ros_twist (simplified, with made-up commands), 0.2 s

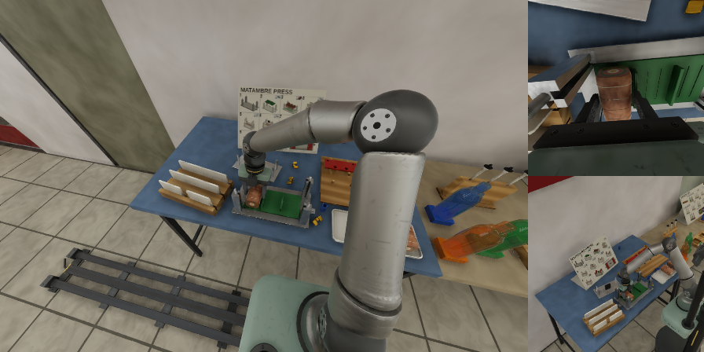R 391 288 876, -15 0 -99, -1 -100 0, 62. Base. Head 12 50. Camera 8 167 1449, 63 14 -76, 22 -98 0

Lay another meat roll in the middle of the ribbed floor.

twist: {linear: {x: 0.000, y: 0.000, z: 0.070}, angular: {x: 0.00, y: 0.00, z: 0.00}}
gripper: {position: 0.062}
cmd_vel: {linear: {x: 0.000, y: 0.000}, angular: {z: 0.00}}
head: {pan: 0.00, tilt: 0.00}
